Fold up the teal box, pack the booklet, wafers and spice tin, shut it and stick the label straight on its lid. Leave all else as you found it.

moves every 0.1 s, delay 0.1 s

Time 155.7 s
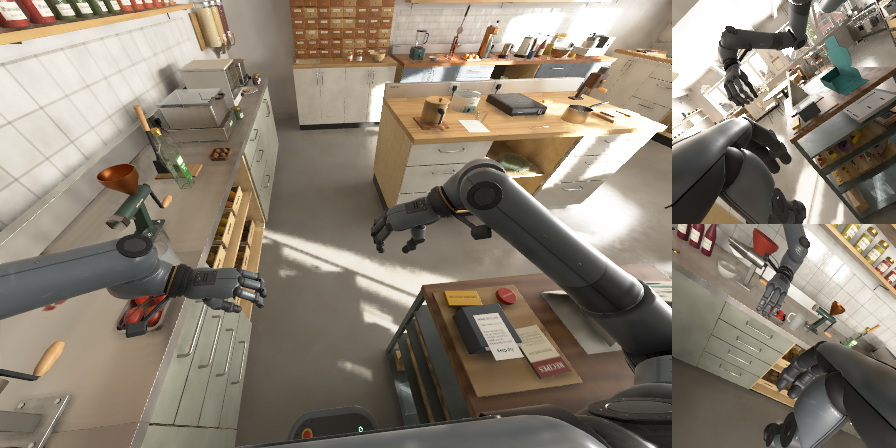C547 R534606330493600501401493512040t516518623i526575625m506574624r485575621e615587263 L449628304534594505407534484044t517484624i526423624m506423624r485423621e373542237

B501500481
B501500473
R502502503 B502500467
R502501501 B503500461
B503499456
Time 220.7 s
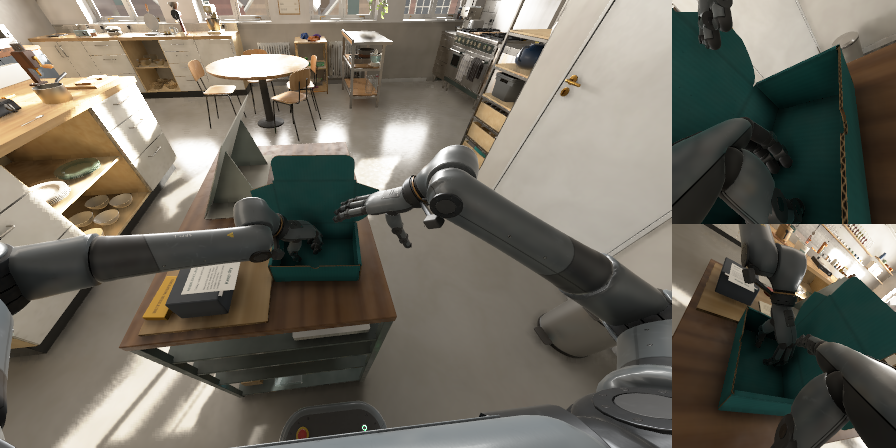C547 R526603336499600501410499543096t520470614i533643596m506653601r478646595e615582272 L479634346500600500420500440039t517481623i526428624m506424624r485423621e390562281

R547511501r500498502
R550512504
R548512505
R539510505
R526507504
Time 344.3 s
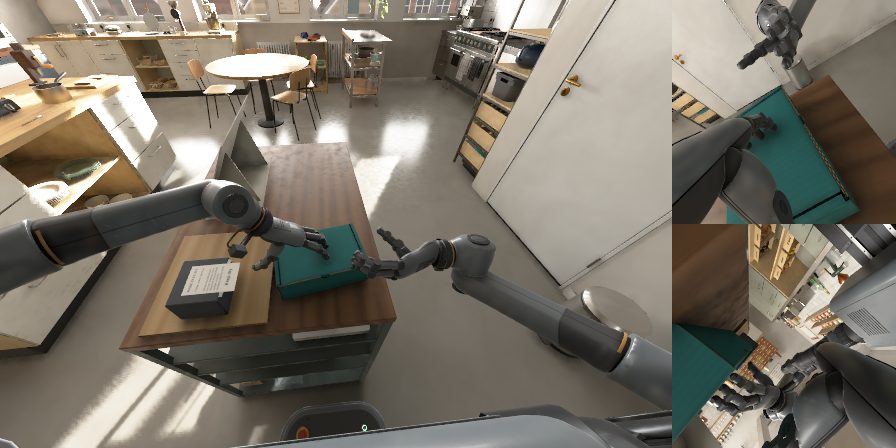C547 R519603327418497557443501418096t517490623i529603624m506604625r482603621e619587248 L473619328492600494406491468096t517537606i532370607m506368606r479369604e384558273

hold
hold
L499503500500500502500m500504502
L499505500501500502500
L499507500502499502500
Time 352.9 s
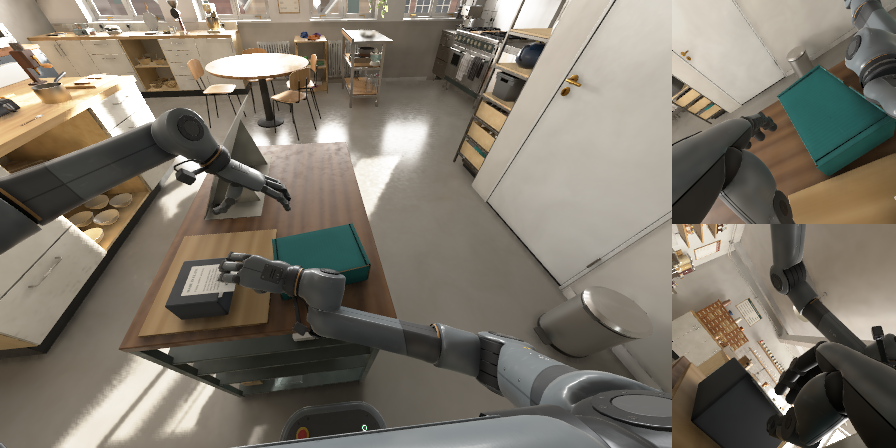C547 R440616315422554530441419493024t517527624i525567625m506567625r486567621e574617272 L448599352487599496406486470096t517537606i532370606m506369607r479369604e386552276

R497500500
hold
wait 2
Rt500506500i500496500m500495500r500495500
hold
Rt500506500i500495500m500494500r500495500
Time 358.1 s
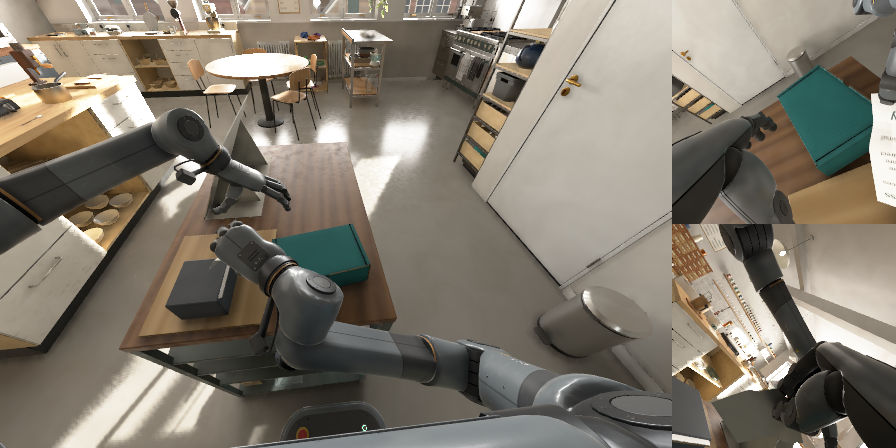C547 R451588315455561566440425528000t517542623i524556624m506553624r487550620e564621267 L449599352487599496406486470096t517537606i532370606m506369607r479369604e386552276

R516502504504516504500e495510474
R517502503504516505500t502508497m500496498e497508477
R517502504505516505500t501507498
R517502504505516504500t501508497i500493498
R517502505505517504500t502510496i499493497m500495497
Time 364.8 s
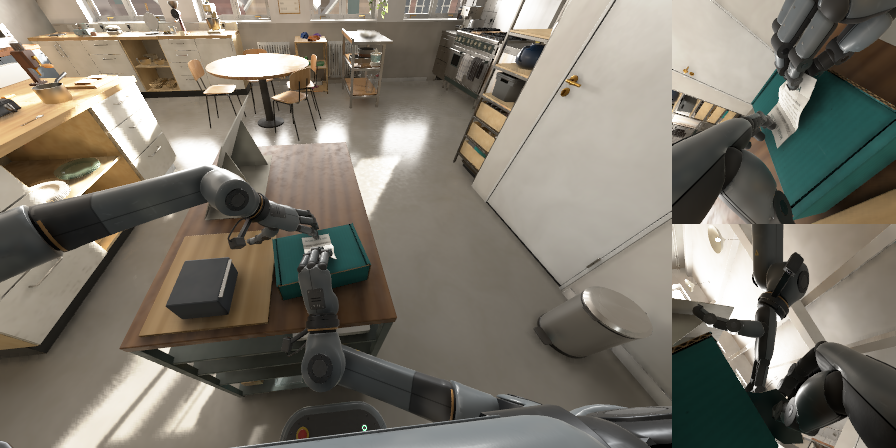C547 R489612327512528595473409530000t517541623i524555624m506553624r487550620e577624249 L466618346480595523405488470096t517537606i532368604m506369607r479369604e386555275

Rt502512496i499492497 Li499504504
Li499505504
Rt501507497i500495498m500497498
R501499501t500502499i500498499m500499499 Li499506504
Rt500499500i500501500m500501500r500501500
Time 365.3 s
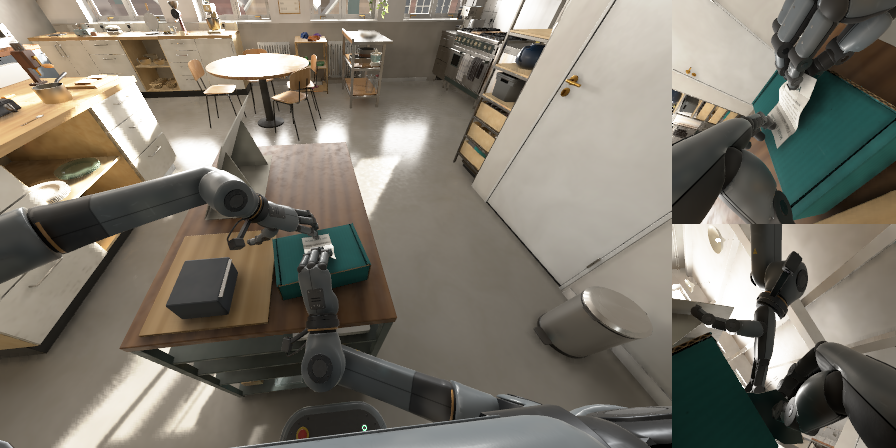C547 R489612327512528595473409530000t517541623i524554624m506553624r487550620e577624249 L466618346481595523405488470096t517537606i532368605m506369607r479369604e385556275

R501498501t500499500i500502500r500502500 Li499506504
R500498501t500498500i500502500m500502500r500503500
R500498502t500498500i500503500m500503500r500503500 Li499507505
R501498501t499494500i501506500m500507500r499507500
R502498498t500490500i501507500m500509500r499509500
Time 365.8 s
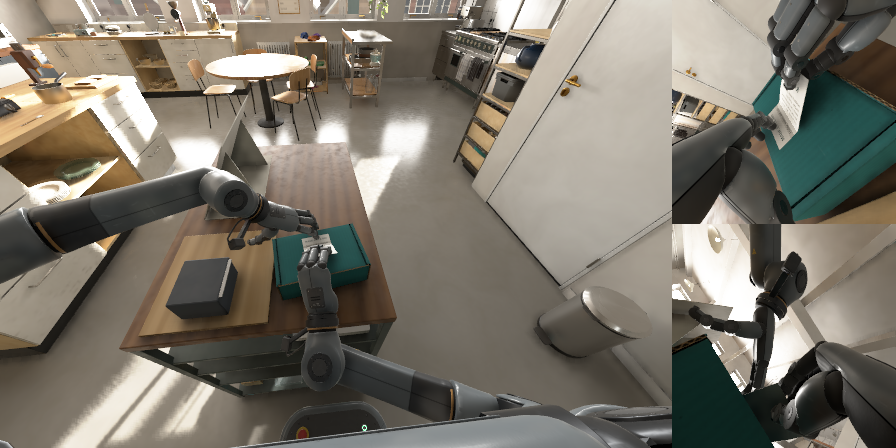C547 R489611327512528595473409530002t517538623i524558624m506556624r487553620e577624249 L466618346481595523405488470096t517537606i532369605m506369607r479369604e385556275

R502499494t499489500r499510501 Li499507505
R503499489t499492499
R504498484i500501501 Li499508506
R505498481t499500499 Li499509506
R505498481t499502499
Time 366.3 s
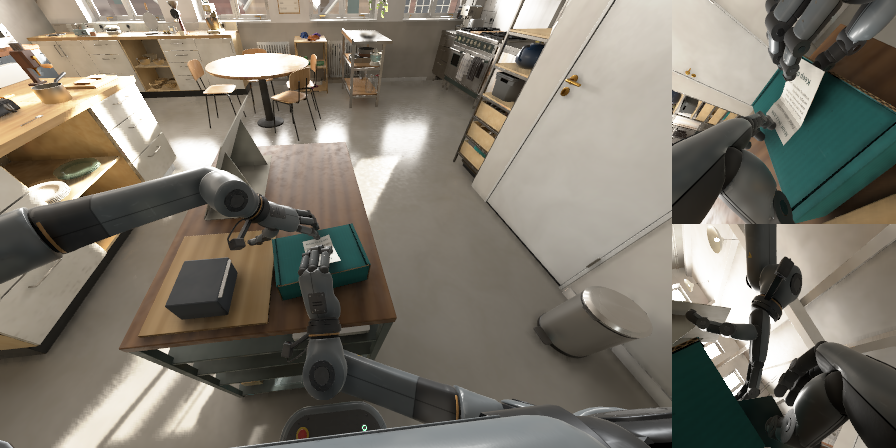C547 R491610322512528595474408530023t517524623i525564625m506564624r486564621e579623246 L466618346481596523405488471096t517537606i532369605m506369607r479369604e385556275

R508496483t500503500 Li499509506
R511494485
R512493488t500503501 Li499510506
R510493492t500503501
R506496496 Li499510507
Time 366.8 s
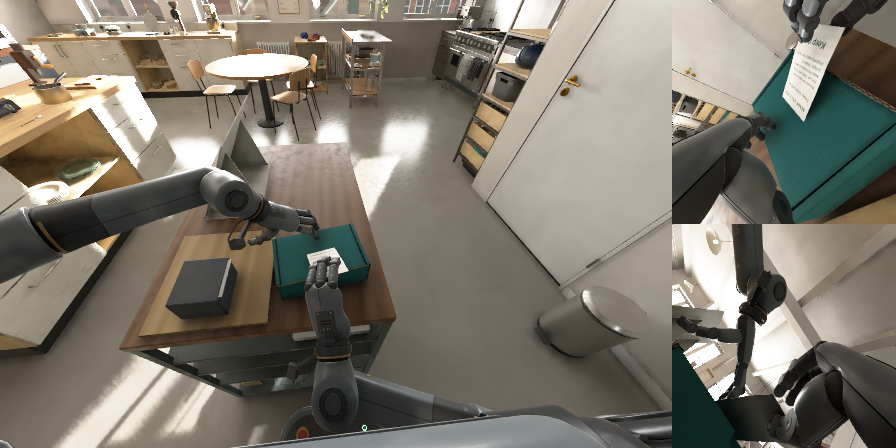C547 R496607313511528595473409530020t517528623i525564625m506564624r486564621e585621241 L466618346481595523405488470096t517537606i532369605m506369607r479369604e385556275

L497507500
R499500501t500501500 Li499510507
hold
Li499511507
hold
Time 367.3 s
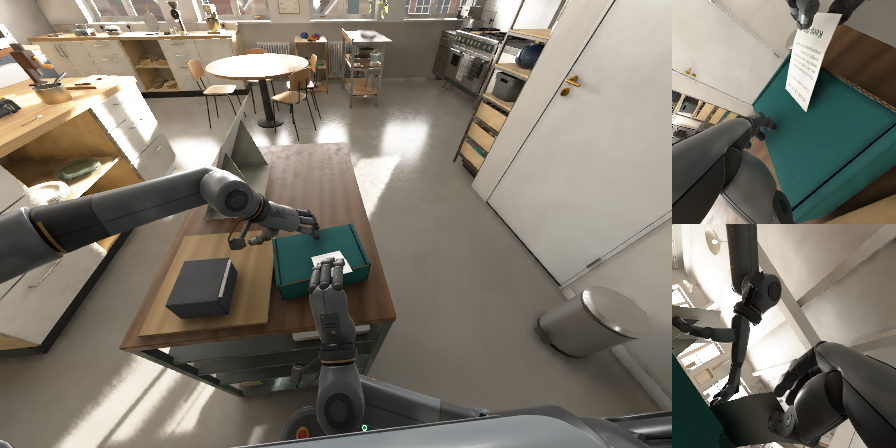C547 R496606313512528595473409530018t517530624i525564625m506564624r486564621e585621241 L466618346481595523405488471096t517537606i532369606m506369607r479369604e385556275

R500501502
Li499511507
hold
Li499512507
Rt500500499
hold
L496505500
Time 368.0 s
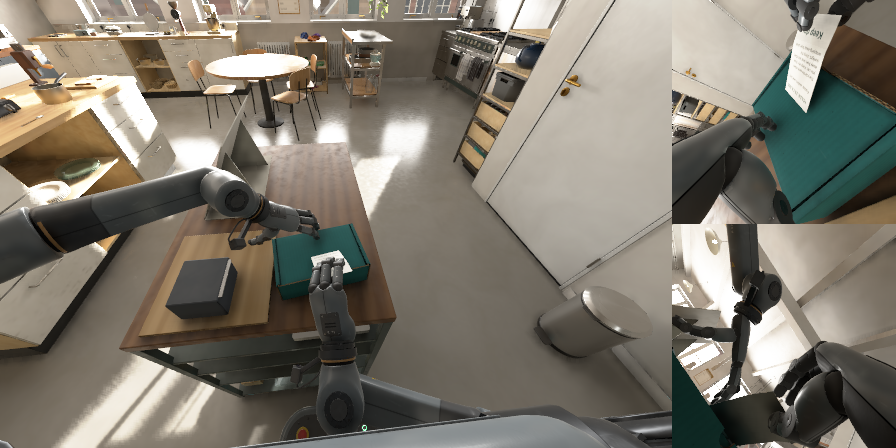C547 R496606313512528595473409530017t517530623i525564625m506564624r486564621e585621241 L466618346481595523405488471096t517537606i532370606m506369607r479369604e385556275

Rt500499500 L496502500
R499500502 L496497500498500504500
R498500503 L496492500
R496501505 L497491499496501500500
R493502510 L499492497493501495500i500498499
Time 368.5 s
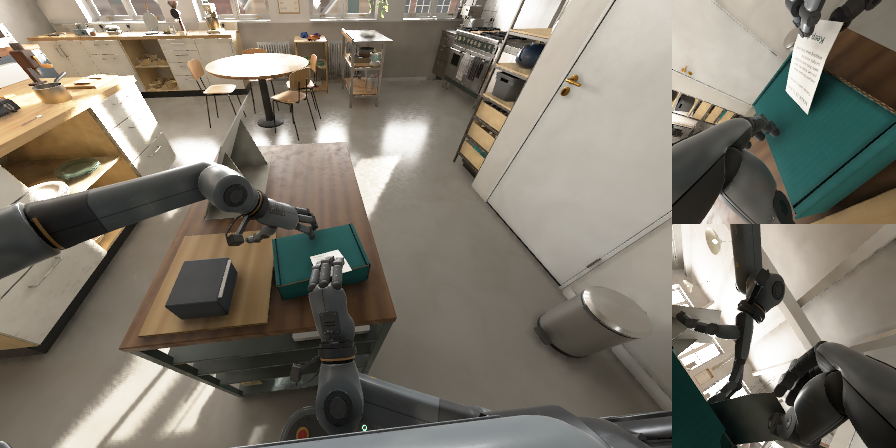C547 R496606314512528595473409530018t517530623i525564625m506564624r486564621e585621241 L465615345480596520405486472096t517537606i531381612m506369607r479369604e385554275

R490502513t500499501e489503512 L501494496490501491500i501491495
R489503515 L501497495488502488500i501491495
R490504514 L501498495488502487500i501494496
R493505513 L501498494487502487500
R496504512 L502498494487503487500
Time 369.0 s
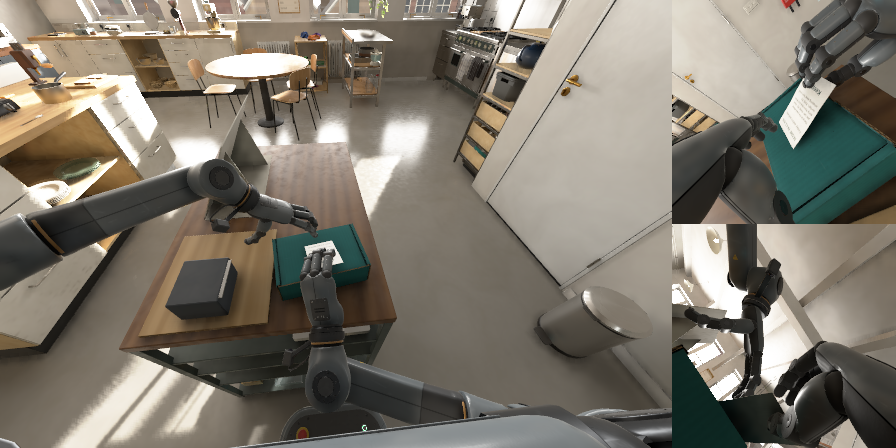C547 R491608321512528595473409531019t517529624i525564625m506564624r486564621e579623246 L467613342501600499403501476096t517537606i532371607m506369607r479369604e385560273

R497504512t501501500 L503502493488503488500
R496505511 L503506493489504488500
R497504509 L503509492489506488500
R498503506 L503509492490506489500
L503507493492504491500
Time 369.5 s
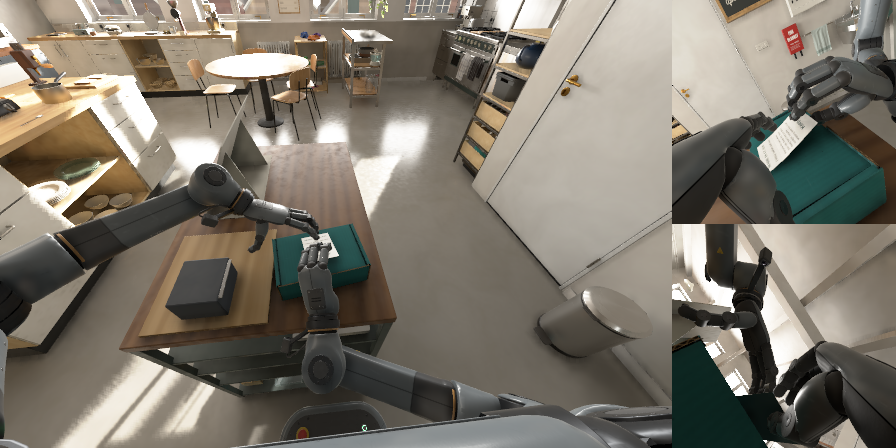C547 R489611326512528595473409531018t517529624i525564625m506564624r486564621e577623249 L469616337523594476403520484096t517537606i532371606m506369607r479369604e387570274

Rt500500499 L502504495495502495500
L501502498498501498500
Rt499500499
Rt499500500
hold
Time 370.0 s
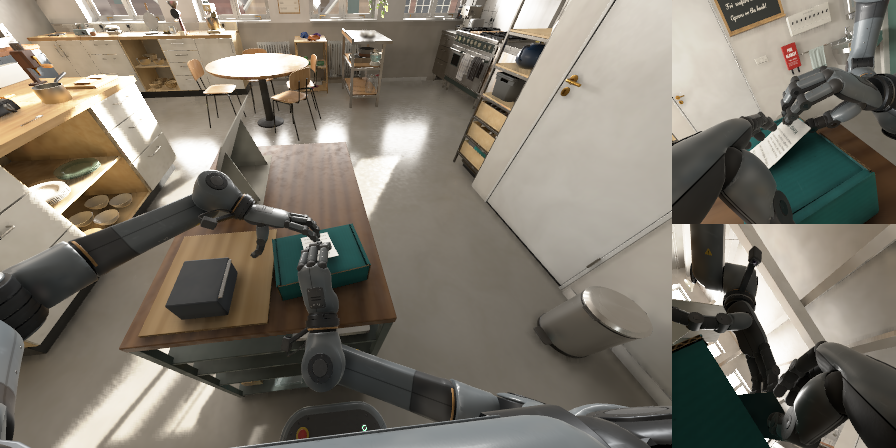C547 R489610326512528595473409531018t517530623i525564625m506564624r486564621e577623249 L469617336526593473404522484096t517537606i532371606m506369607r479369604e388572274

hold
hold
R500500498
hold
hold
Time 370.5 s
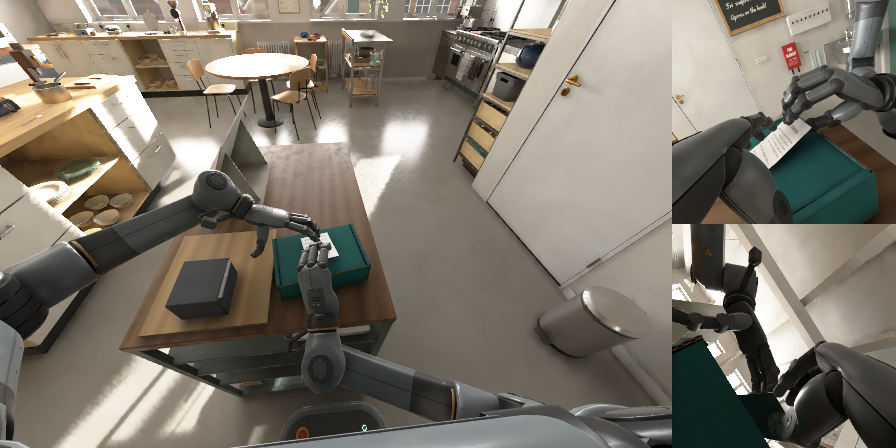C547 R489611326512528595473409531018t517530623i525564625m506564624r486564621e577623249 L469617336526593473404522484096t517537606i532371606m506369607r479369604e388572274

hold
Rt500500501
R500500501500501500500
R500500502500502500500
R499499502500503500500
hold
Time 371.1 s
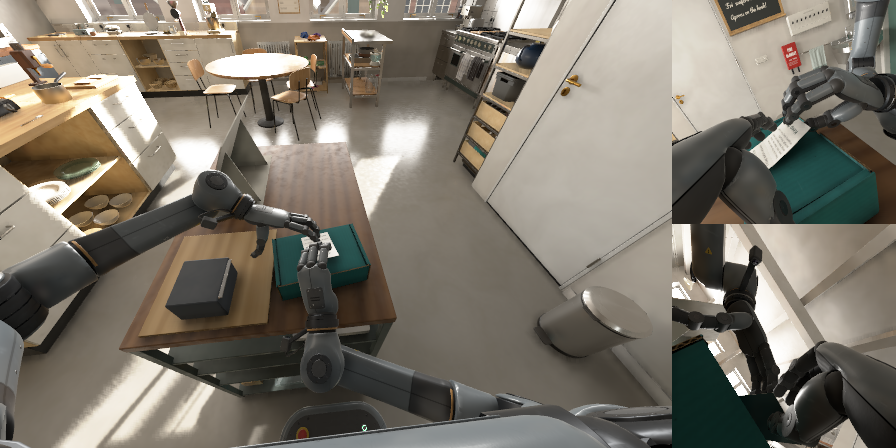C547 R489610327514528595474409531018t517529624i525564625m506564624r486564621e575624249 L469617336526593473404522484096t517537606i532371606m506369607r479369604e388572274

R500500501500501500500
Rt500500499
hold
hold
hold
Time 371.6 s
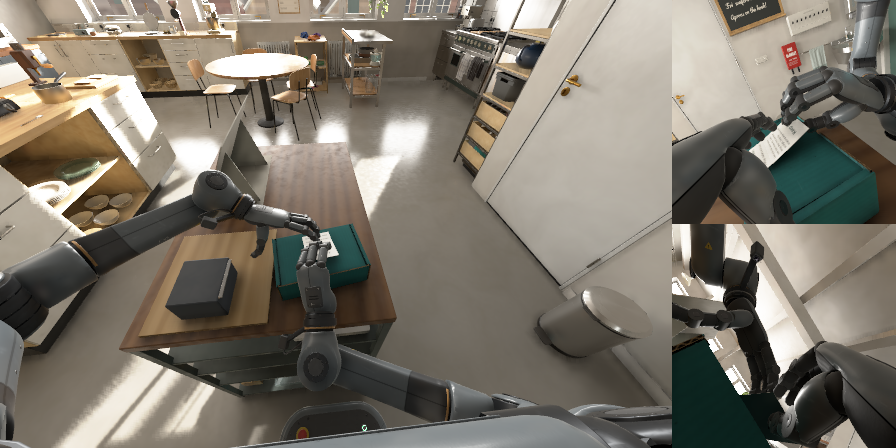C547 R489611327515528595474409531018t517530623i525564625m506564624r486564621e575624249 L469617336526593473404522484096t517537606i532371606m506369607r479369604e388572274

L500503499497501500500
L500507499495501499500
R500500500t501500500 L500510499494501499500
L500511499494501499500
L500511499
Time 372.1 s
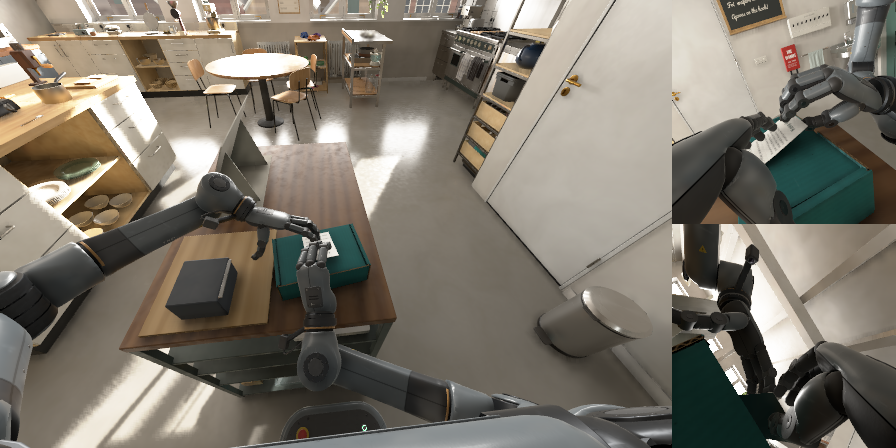C547 R489610327515528595474409531018t517530623i525564625m506564624r486564621e575624249 L469621335527590465404522484096t517537606i532371606m506369607r479369604e391574276

L499510499
L499509499501500500500
Rt499500500 L499508499
L499507499501500501500r500502501
L500507500
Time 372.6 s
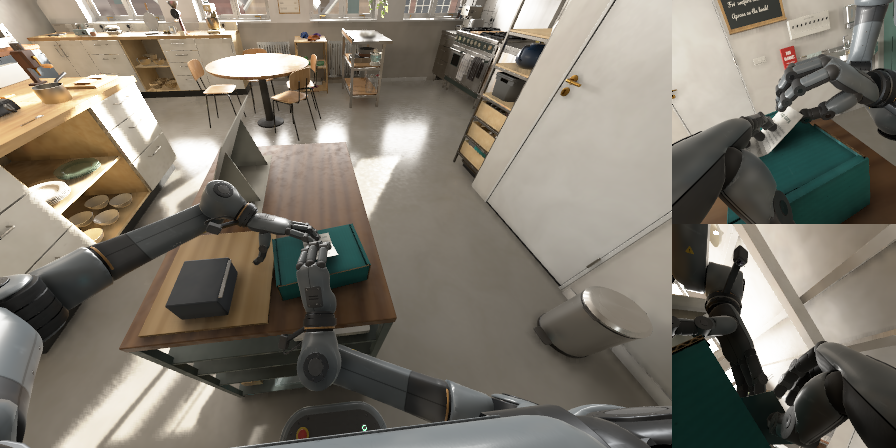C547 R489611327515528595474409531019t517529623i525564625m506564624r486564621e575624249 L469624335528590466404524485096t517537606i532371606m506369607r479366602e391576276

Rt499501500 L500506500r500505503
Lr501506504
Lr501507505
Lr501507506
L500505500499499503500r501508507
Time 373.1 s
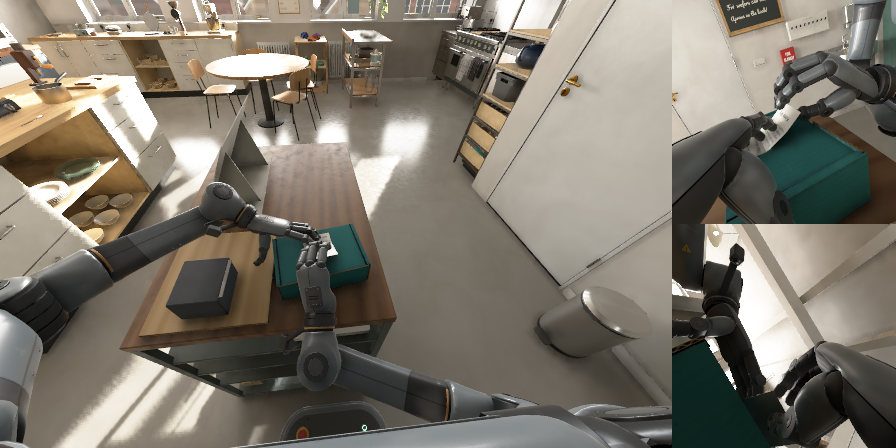C547 R489610327515528595474409531018t517529624i525564625m506564624r486564621e575624249 L469625335528590467404525485096t517537606i532370606m506369607r479366601e391577276

R500500501 L500506499503498503500
L500508499506498504500r501509507
R500500502 L500509499508498504500
L500509499508497505500r501510507
R500501503 L500509499508497505500r501510507
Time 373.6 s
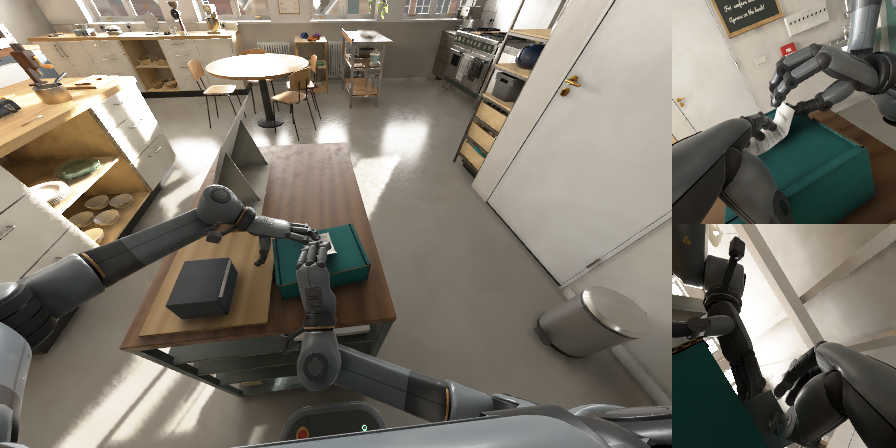C547 R489610327515528595474409531018t516530624i525564625m506564624r486564621e575624250 L469626335528594479404525485096t517537606i532370606m506369607r479367602e387576272

L500510499508497505500r501511507
R499500503 L500511499508497505500
L500511499507497504500m500502502
L499510500504498504500r501510507
Lm500503503r501510507
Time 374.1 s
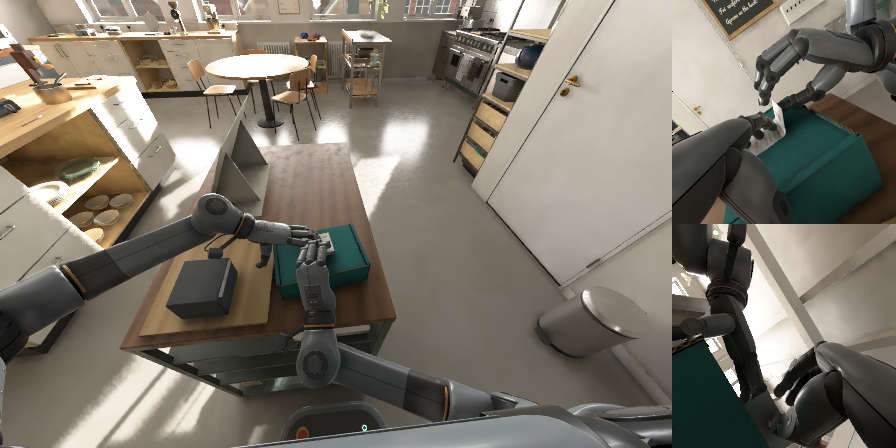C547 R489610328515528595474409531018t516530624i525564625m506564624r486564621e574624250 L470627336527596498405526485096t517537606i532370606m506367605r479369603e384576267

Lm500504504
hold
Lm500505504r501510506
hold
R500501502 Lm500506504
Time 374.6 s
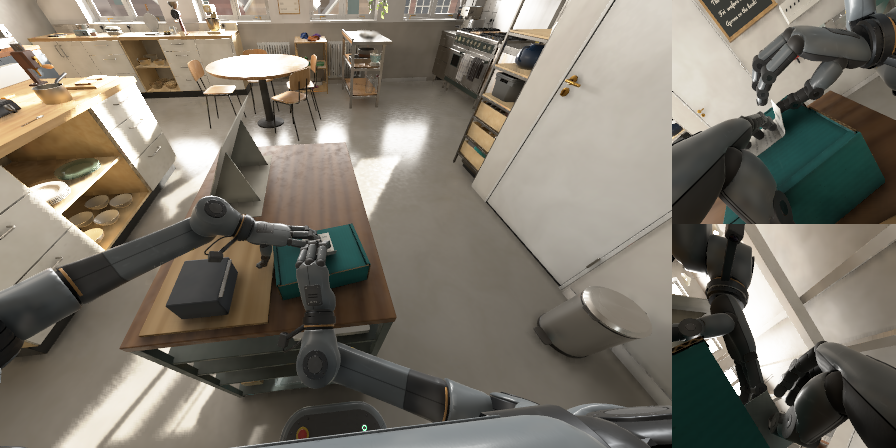C547 R489610328515528595474409531018t516530624i525564625m506564624r486564621e574624250 L470627336527596499405526485096t517537606i532370606m506366606r480369604e384576266

R500501503
R500501503 Li500501501m500507504
hold
Lm500508504
Lr501509505
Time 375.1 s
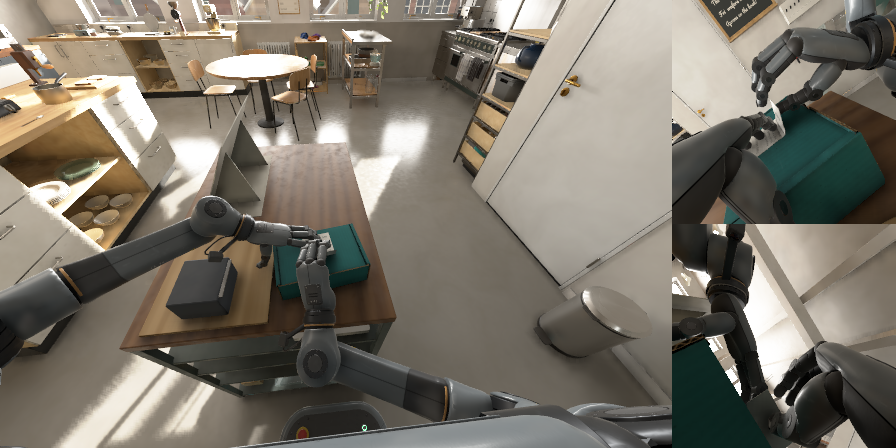C547 R489610328515528595475409531018t516530624i525564625m506564624r486564621e574624250 L470627336527596499405527485096t517537606i532370606m506367607r480370604e384576266

L498509499498499505500m500508504
L498511499500499505500m500508504r501508505
L498512500501499505500m500508504
L498513499502498505500
R500501501 Lm500509505r501507504
R500501499 L497512500499499506500
